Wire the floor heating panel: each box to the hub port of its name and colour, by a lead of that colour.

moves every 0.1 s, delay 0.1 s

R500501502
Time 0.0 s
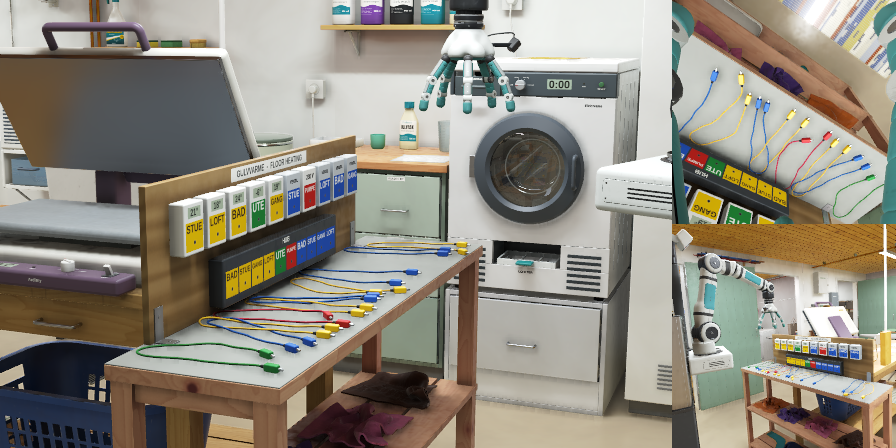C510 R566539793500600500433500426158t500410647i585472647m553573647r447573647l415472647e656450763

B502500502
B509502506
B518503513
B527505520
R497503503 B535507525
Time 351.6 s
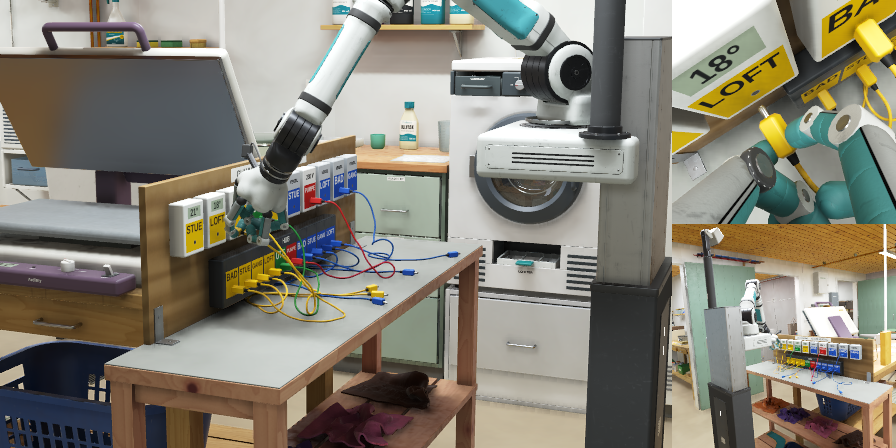C510 R454596753453578540578558478039t500528600i512498643m516522608r484522608l488498643e543468750

hold
hold
hold
R502500502
hold
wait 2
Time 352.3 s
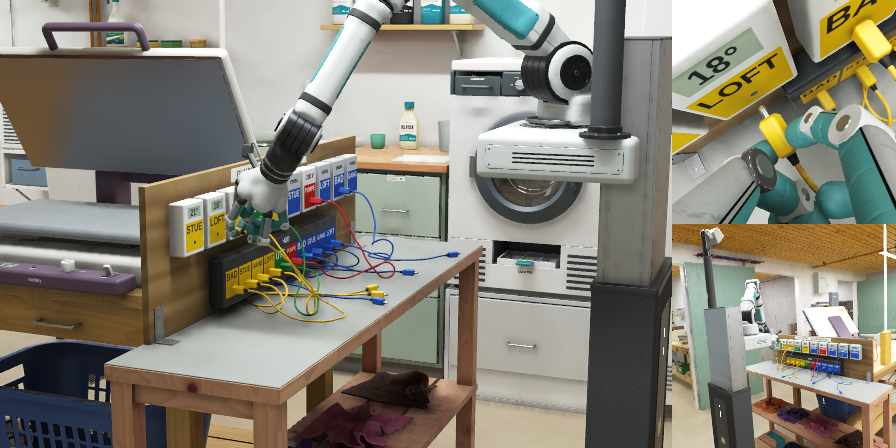C510 R454596754453578540578559478039t500528600i512498643m516522608r484522608l488498643e544468750

R497504502498501495500
R493506502496501492500
R492505503497501494500
R494502503
R496500503
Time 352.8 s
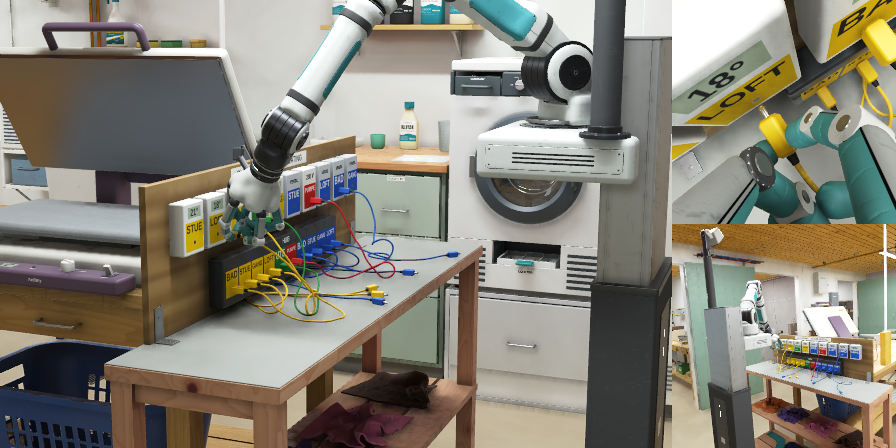C510 R451598754459583538582552475039t500528600i512498643m516522608r484522608l488498643e541470752

R496499502
R495498503
R494498504
R493498504
R493499504
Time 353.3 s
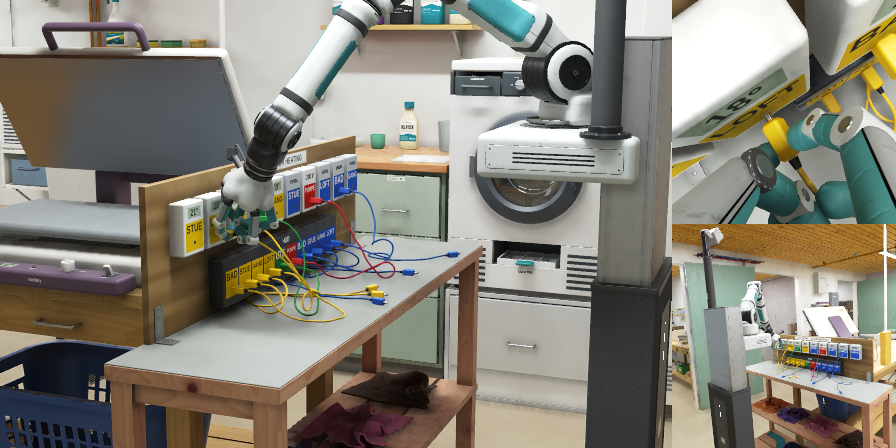C510 R449598755460583538582551475039t500528600i512500642m516522608r484522608l488501642e540471752

R494499503
hold
hold
hold
R497500502
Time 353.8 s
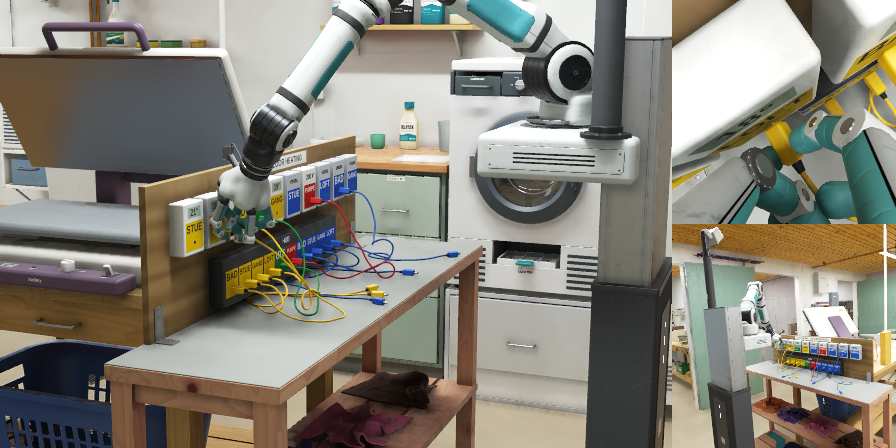C510 R447597756460583538582551475039t500528601i513502642m516522608r484522608l488503641e540472753

R496501503
hold
R497500502
hold
hold
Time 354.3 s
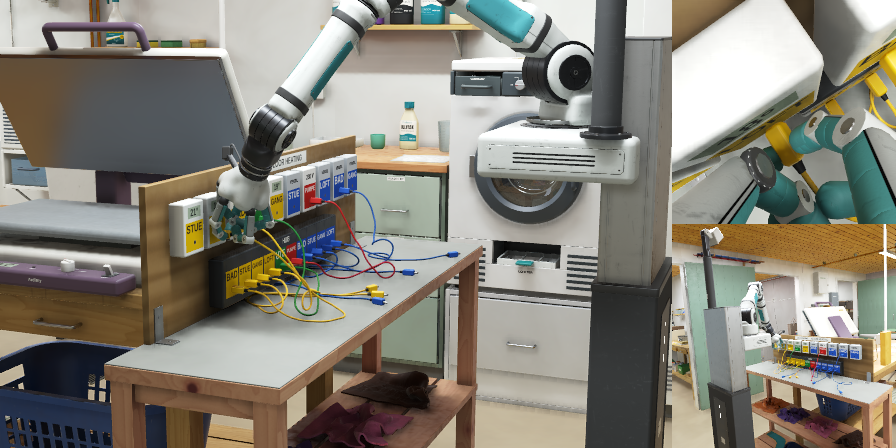C510 R447598756460583538582551475039t500528600i513503642m516522608r484522608l488504641e539472753

R501501501
R503501500
R503501500
hold
hold
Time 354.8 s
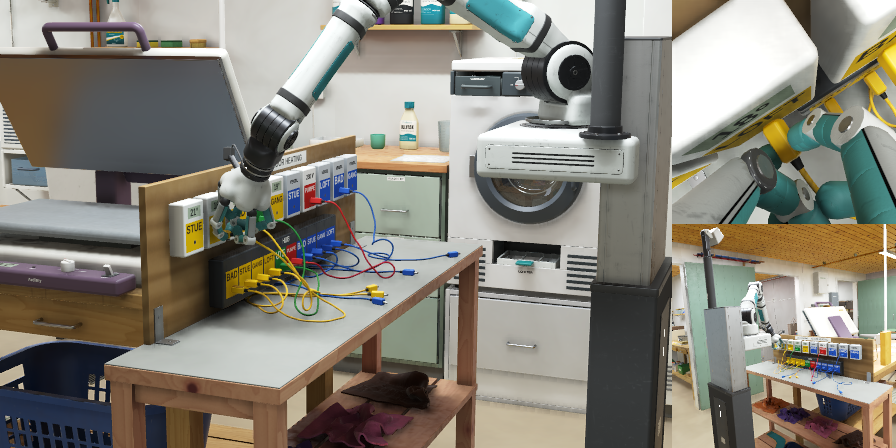C510 R448598756460583538582551475039t500528600i513500642m516522608r484522608l488502642e540472753

Ri502498498l498498499
Ri508497500l493497500
Ri507496500l493496500
Ri508496499l493496500
Ri506496502l493496502
Ri502498504l497497504
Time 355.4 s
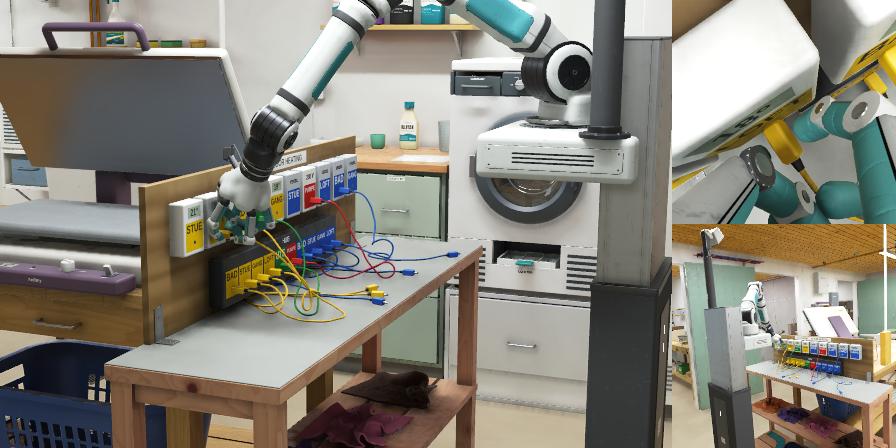C510 R447598756460583538582551475039t500528600i521496641m516522608r484522608l481497641e540472753

Ri496499502l502498503
Ri496500502l503499502
Ri498500502l502499502
hold
hold
R508495498500501500500
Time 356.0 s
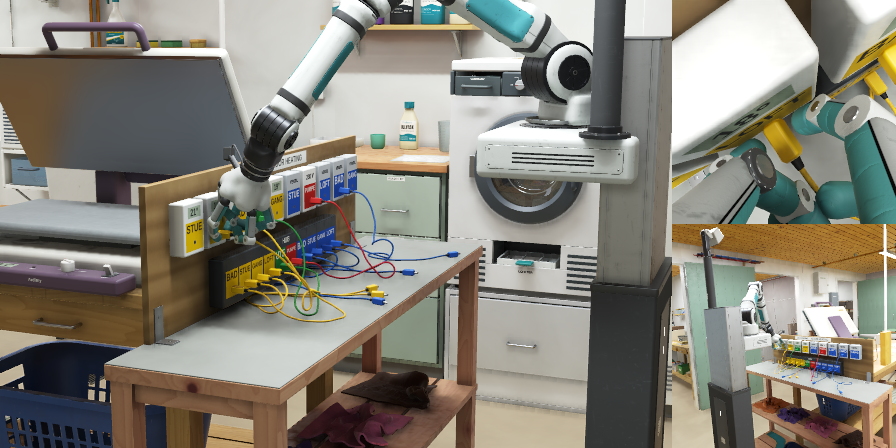C510 R448598756460583538582551475039t500528600i520494646m516522608r484522608l480494646e540472753

R514490495499504500500
R515489494499510500500i499499500
R514492494499515500500
R513493494499518500500
R513493494499520500500
